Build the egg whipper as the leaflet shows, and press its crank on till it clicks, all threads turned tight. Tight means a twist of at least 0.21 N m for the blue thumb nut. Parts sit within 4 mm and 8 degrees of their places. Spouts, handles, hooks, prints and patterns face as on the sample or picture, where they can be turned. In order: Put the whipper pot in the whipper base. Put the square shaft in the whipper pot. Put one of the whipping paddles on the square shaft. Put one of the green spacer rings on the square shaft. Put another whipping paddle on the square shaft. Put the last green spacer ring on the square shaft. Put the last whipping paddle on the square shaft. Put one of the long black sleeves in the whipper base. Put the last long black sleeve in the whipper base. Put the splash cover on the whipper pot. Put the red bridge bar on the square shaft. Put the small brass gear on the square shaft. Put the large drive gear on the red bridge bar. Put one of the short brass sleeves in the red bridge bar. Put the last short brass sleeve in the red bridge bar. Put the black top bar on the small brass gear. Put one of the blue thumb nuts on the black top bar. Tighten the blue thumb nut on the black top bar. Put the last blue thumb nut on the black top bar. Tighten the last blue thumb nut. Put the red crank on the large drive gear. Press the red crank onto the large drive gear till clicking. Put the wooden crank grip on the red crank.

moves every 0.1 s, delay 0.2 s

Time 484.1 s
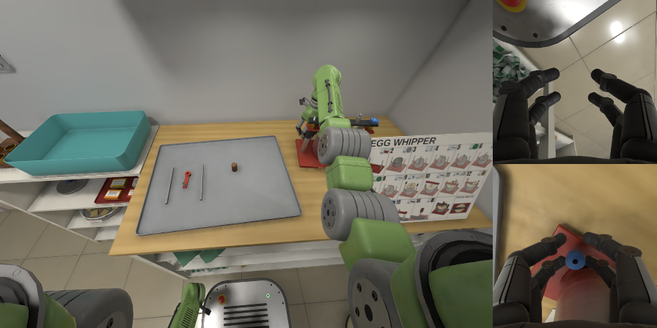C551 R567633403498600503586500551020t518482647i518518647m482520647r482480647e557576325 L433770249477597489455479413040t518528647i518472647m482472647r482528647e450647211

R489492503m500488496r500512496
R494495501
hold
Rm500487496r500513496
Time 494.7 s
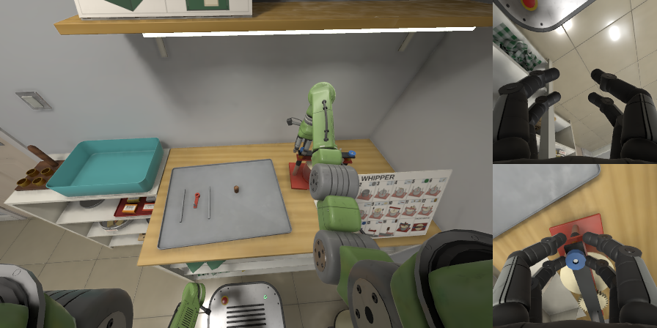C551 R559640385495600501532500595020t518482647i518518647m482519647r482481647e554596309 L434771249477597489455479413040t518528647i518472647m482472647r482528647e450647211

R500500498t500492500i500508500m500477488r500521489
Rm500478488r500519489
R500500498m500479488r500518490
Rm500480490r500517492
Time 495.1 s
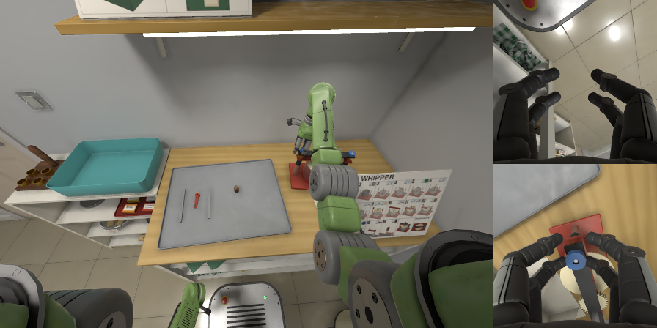C551 R559640385495600502532500595033t518475647i518524647m482520646r482481645e554596309 L434771249477597489455479413040t518528647i518472647m482472647r482528647e450647211

Rm500481491r500515493
Rm500482492r500514494
Rm500483493r500513494
R501498498499501499500m500484494r500512495
R503498497499501498500m500485494r500511496
R506498496m500486495r500509497
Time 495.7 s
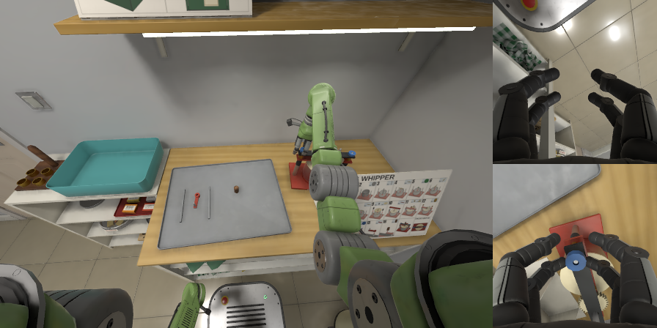C551 R559640385495600501533501595036t518474647i518526647m482520644r482481644e554596309 L434771249477597489455479413040t518528647i518472647m482472647r482528647e450647211

R508498495500500497500m500487495r500508497
R509498495t500505500i500495500m500499501r500500501
R508499496499500497500m500504502r500495503 L500499499
R505499496t500505500i500495500m500506503r500493503
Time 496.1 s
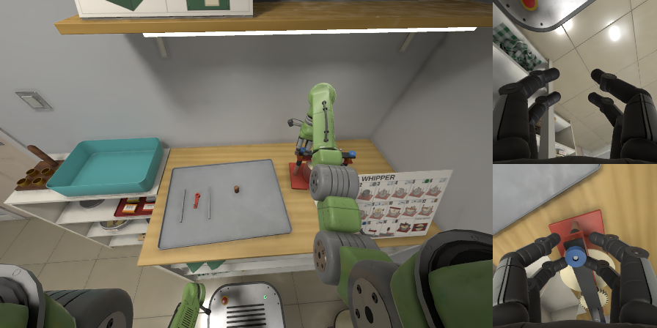C551 R561640384498600501533500595034t518475647i518525647m482518644r482484643e555596309 L434771249477597489455479413040t518528647i518472647m482472647r482528647e450647211

R501499498t500501500i500499500m500502502r500498502
Rt500504499i500494498m500494499r500506499
Rt500502500i500497500m500498500r500502500
Ri500497499m500498499r500502499
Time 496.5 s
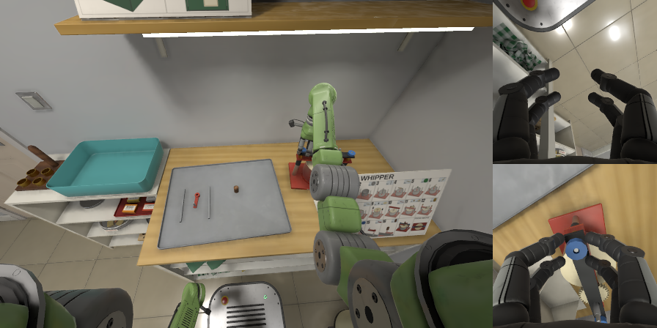C551 R563640384500600500533500594025t518480646i518521646m482521647r482480646e554596309 L433771249477597489455479413040t518528647i518472647m482472647r482528647e450647211

Ri500500501m500500501r500500501
Rt500502499i500497499m500496499r500504499
Rt500501500i500500501m500499501r500501501
hold
hold
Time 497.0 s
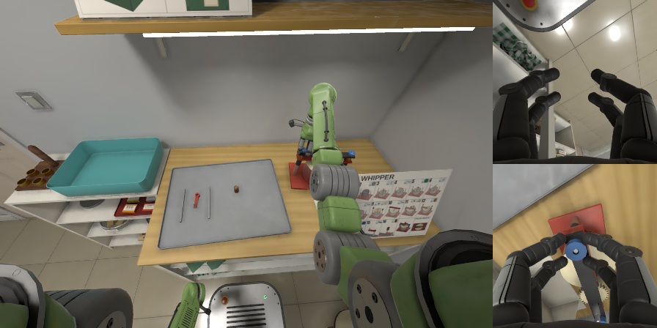C551 R563640384500600500533500594019t518482646i518517646m482517646r482483646e554596309 L433771249477597489455479413040t518528647i518472647m482472647r482528647e450647211

Rr500499500
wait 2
R500500499500477500500
R500500499500455500500
R500499499500444500500
R500499499500444500500
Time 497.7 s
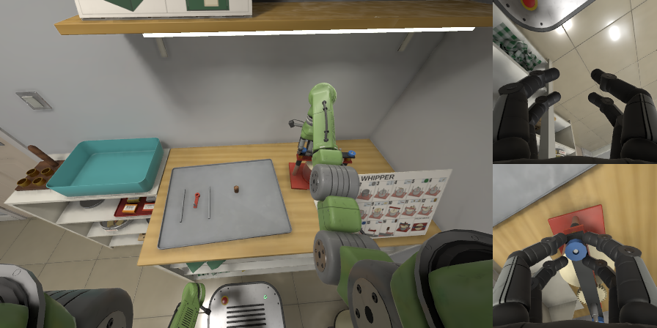C551 R563640384500600500512500599020t518482646i518518647m482518647r482482647e554597310 L433771249477597489455479413040t518528647i518472647m482472647r482528647e450647211

R500499499500444500500e500502501
R500499498500443500500
R499499498500443500500e500499501
R499500499500443500500e500499501
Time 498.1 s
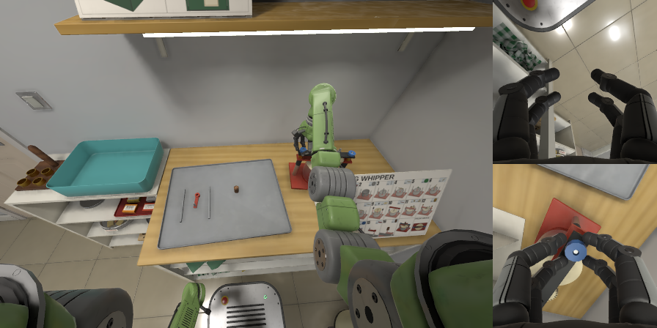C551 R563641384500600500437500578020t518482646i518518647m482518647r482482647e554600310 L433771249477597489455479413040t518528647i518472647m482472647r482528647e450647212

R499499499500443500500
R500499499500444500500e500499501 Le500500499
R500499499500444500500e500497501
R500499499500443500500e500498501
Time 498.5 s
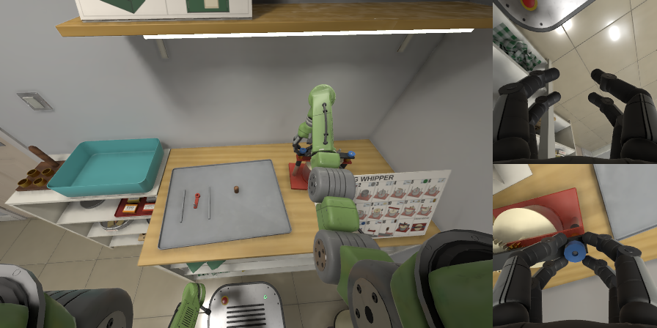C551 R563641384500600500400500507020t518482646i518518647m482518647r482482647e554600310 L433771249477597489455479413040t518528647i518472647m482472647r482528647e450648212

R500499498500443500500
R500499498500443500500e500500500 Le500500499
R500499499500444500500
R500499499500444500500e500500501 L500500499
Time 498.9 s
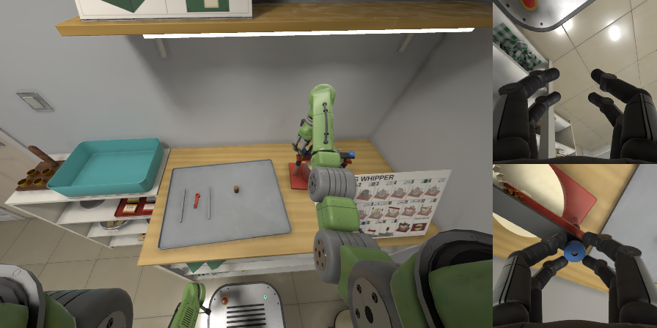C551 R563641384500600500426500432020t518482646i518518647m482518647r482482647e555600310 L433771249477597489455479413040t518528647i518472647m482472647r482528647e450647212

R499498499500443500500e500500501
R499500498500443500500e499499500
R499500499500444500500
R500499499500448500500t500502500i500496500m500496500r500503500
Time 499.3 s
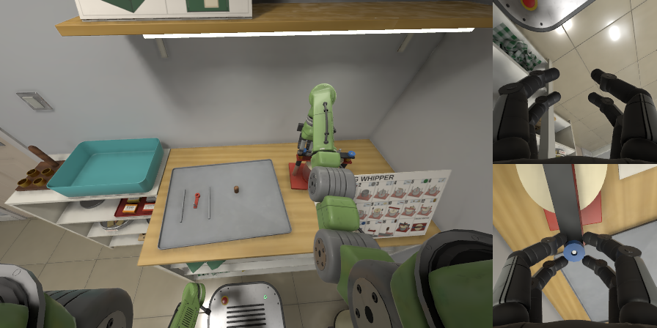C551 R563641384500600500499500400020t518482646i518518647m482518647r482482647e554600310 L433771249477597489455479413040t518528647i518472647m482472647r482528647e450647212

R500499499500466500500t500505500i500494500m500494500r500505500
R500499498500486500500
Rt500505500i500496499m500496499r500505500
Rt500502499i500495498m500495498r500504499
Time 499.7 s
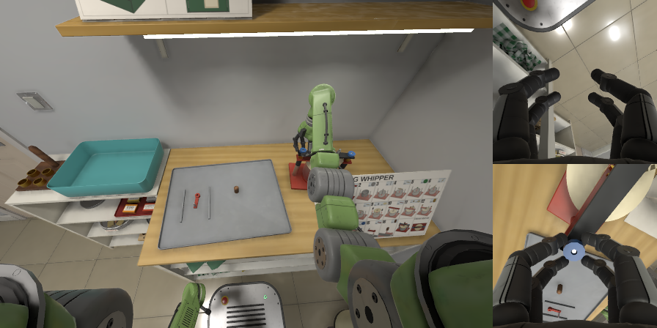C551 R563641384500600500555499417013t518485647i518514647m482514647r482485647e554601311 L433771249477597489455479413040t518528647i518472647m482472647r482528647e450647212

Rt500507497i500489496m500489496r500510496
Rt500509496i500488495m500488495r500511495
Rt500507498i500492497m500492497r500507497
R500499499501504500500
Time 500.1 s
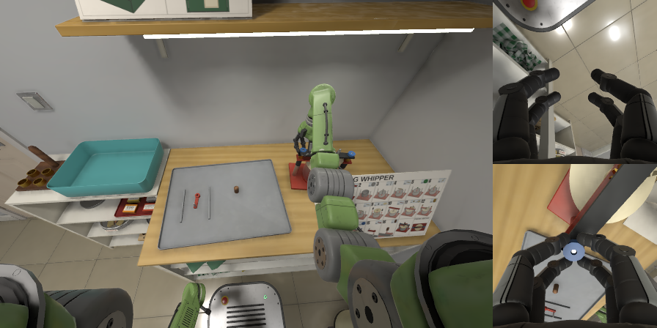C551 R563641384500600499556499417004t518488646i518508645m482507645r482491645e554602310 L433771249477597489455479413040t518528647i518472647m482472647r482528647e450647212

R500499499501524500500r500506498
R500499499500547500500
R500499499500559500500i500496498m500496498
R500499499500561500500
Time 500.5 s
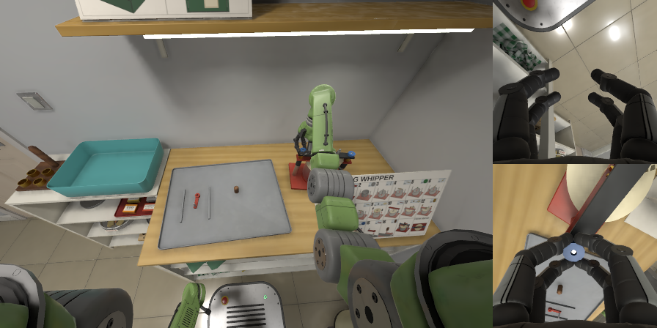C551 R563641384500600500536500407000t519491646i518506645m482506644r482492645e555600310 L434771249477597489455479413040t518528647i518472647m482472647r482528647e450647212

R500499499500561500500
R500499499500562500500i500496499m500496499
R501499498500562499500t500503499i500497499r500504499
R501499498500561499500t500502499m500497499r500503499
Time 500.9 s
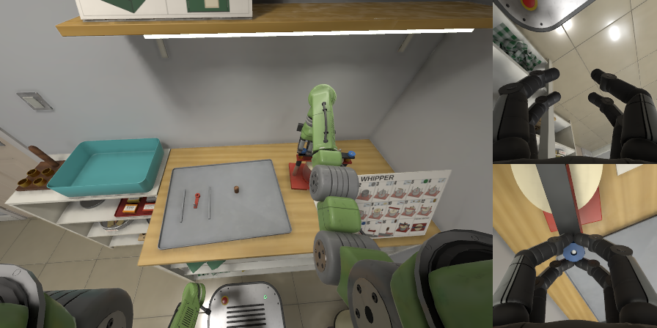C551 R563641384500600500451500413000t519491646i518506645m482507645r482492645e554595309 L434771249477597489455479413040t518528647i518472647m482472647r482528647e450647212

R501499498501561500500i500498499m500498499r500502499e500496499
R501499498501561500500t500501500i500499500m500499500r500501500e500501500
R501499498500562500500i500501500m500500501e500501501
R501499498500562500500t499500500r500499500e500499501
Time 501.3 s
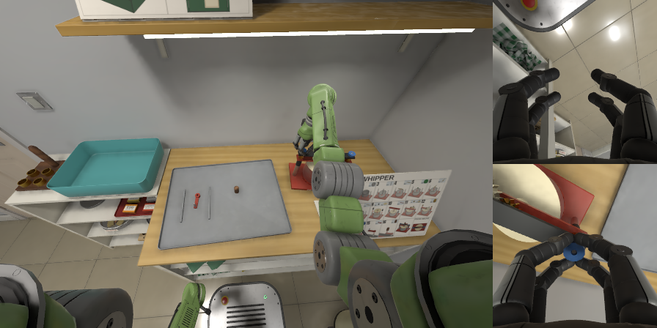C551 R563641384500600500402500482000t519491646i518507645m482507645r482492645e554592308 L434771249477597489455479413040t518528647i518472647m482472647r482528647e450647211

R501500497500561500500i500501500m500501500e500501501
R500500497500561500500r500499500e500500501
R500500498500561500500r500499501e500500501
R500499498500561500500e500501501
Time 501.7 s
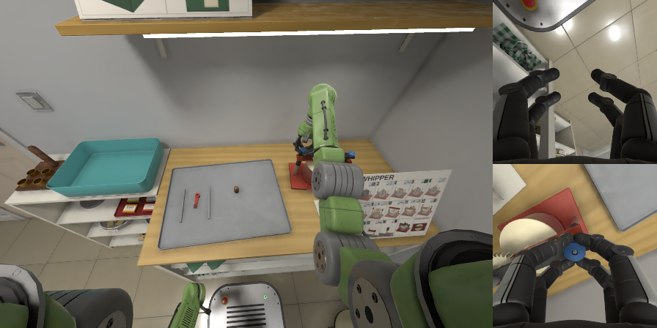C551 R563641384500600500423500564002t518491646i518509645m482509646r482492645e554592308 L434771249477597489455479413040t518528647i518472647m482472647r482528647e450647212

R500499498500562500500i500499500m500498499r500500501e500501501
R500500498500562500500
R500500498500562500500m500498500e500498500
R500500498501561500500r500499500e500502501
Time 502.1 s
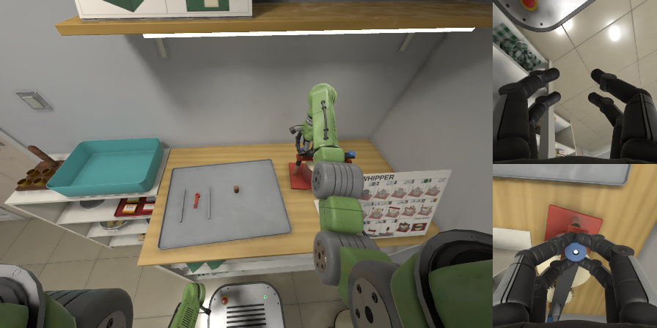C551 R563641384500600500501500600002t518491646i518509646m482510646r482492646e554591308 L434771249477597489455479413040t518528647i518472647m482472647r482528647e450647212

R501500498501561500500i500499500m500499500e500503501
R501500498500561500500i500501500e500500501
R501500498500562500500r500499500e500501501
R501500498500562500500e500500501
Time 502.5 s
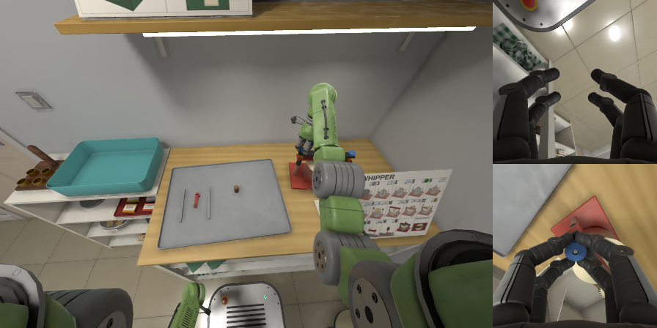C551 R563640384500600500578500563002t518491646i518509646m482510646r482492646e554591308 L434771249477597489455479413040t518528647i518472647m482472647r482528647e450647211

R500500498500561500500t500500501e500500500
R500499498500557500500i500500501
R500499498500537500500t500501500i500499500m500498499
R500500498500515500500m500499499
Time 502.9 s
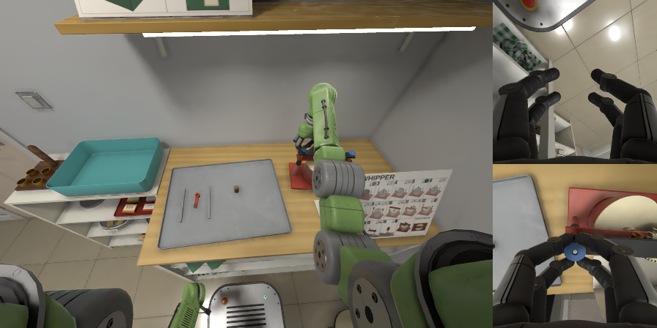C551 R563640384500600500598500481002t518490646i518509645m482510646r482491646e554590308 L434771249477597489455479413040t518528647i518472647m482472647r482528647e450647211

Rt500500499i500501500m500499500
hold
Rm500500501
Rt500498500i500503500m500502500r500498500
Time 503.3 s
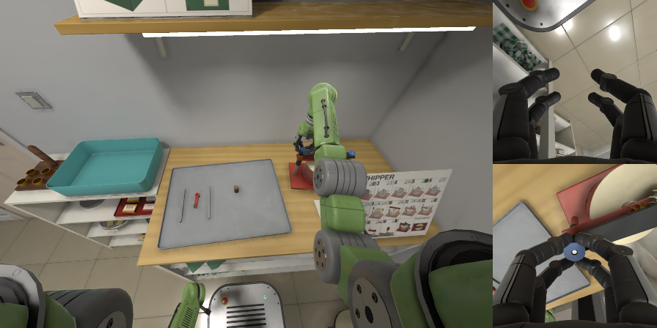C551 R563640384500600500591500459002t518490646i518508645m482509646r482491646e554589308 L434771249477597489455479413040t518528647i518472647m482472647r482528647e450647211

Rt500495501i500507501m500506501r500494501
Rt500493501i500510501m500509500r500492501
R500499498t500493501r500492501
Rt500496500i500506501m500505500
Ri500502500
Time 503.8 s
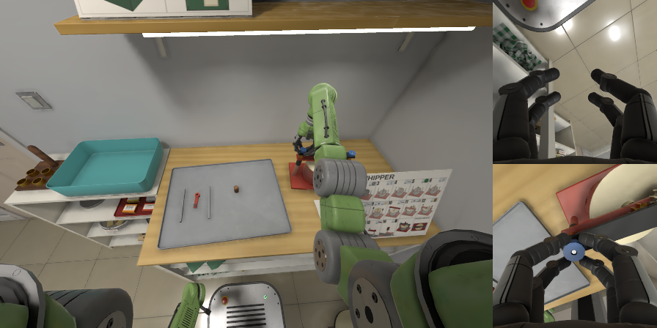C551 R563641384500600499591500459017t518483647i518516646m482516646r482484647e554589308 L433771249477597489455479413040t518528647i518472647m482472647r482528647e450647211

Ri500501500
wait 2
R499499499501496500500
R499499499501476500500e500509501 Le500500501
R500499498500454500500
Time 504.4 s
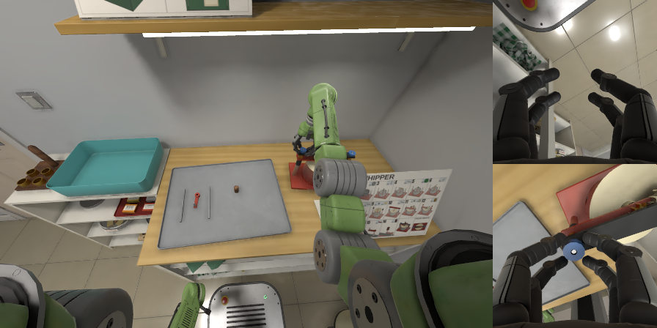C551 R563640384500600500591500459021t518482647i518518646m482518646r482482647e554589308 L433771249477597489455479413040t518528647i518472647m482472647r482528647e450647211

R500500498500443500500
R500500499500441500500
R500500499500440500500e500513504 Le499500500
R500499499500439500500
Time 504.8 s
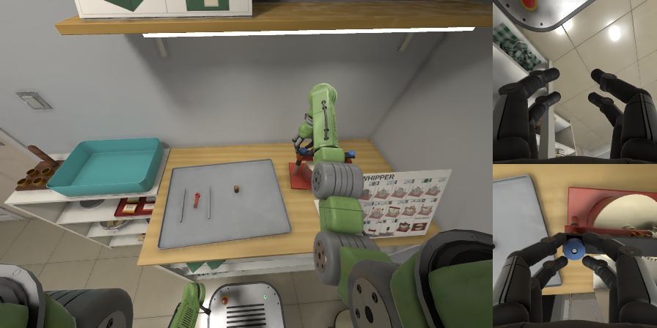C551 R563641384500600500598500522021t518482647i518518646m482518646r482482647e554594308 L433771249477597489455479413040t518528647i518472647m482472647r482528647e450647211

R500499499500440500500
R500499499500441500500
R500499498500440500500
R500499498500440500500e500503502
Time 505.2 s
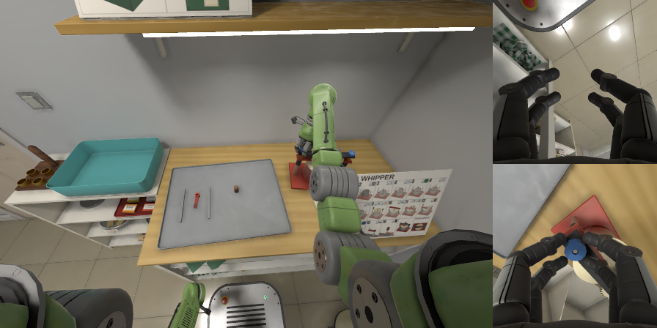C551 R563640384500600500546500589021t518482647i518518646m482518646r482482647e555598310 L433771249477597489455479413040t518528647i518472647m482472647r482528647e450647211

R499499499500440500500e499499502
R499499499500440500500e499498501
R500499499500440499500e499499502
R500499499500441499500
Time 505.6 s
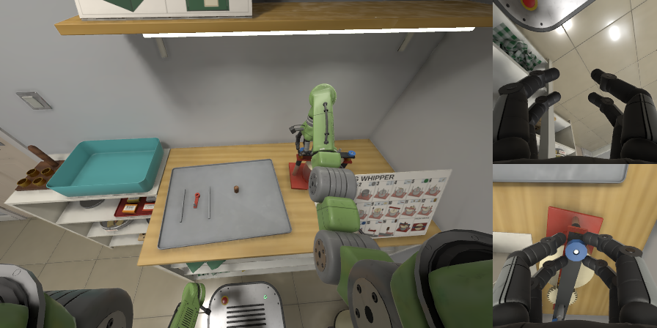C551 R562641384500600500463500593021t518482647i518518646m482518646r482482647e554599310 L433771249477597489455479413040t518528647i518472647m482472647r482528647e450647212

R500499499500440500500e500500502
R500499499500440500500e500498501
R500499499500440500500e500498501
R499500498500440500500
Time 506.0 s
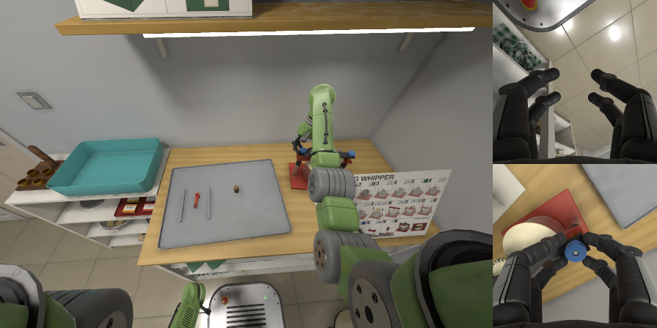C551 R563641384500600500405500533021t518482647i518518646m482518646r482482647e555600310 L433771249477597489455479413040t518528647i518472647m482472647r482528647e450647212

R499499498500440500500e500499501 Le500500499
R500499499500440500500
R500499499500440500500e500498501
R500499499500440500500 Le500501499
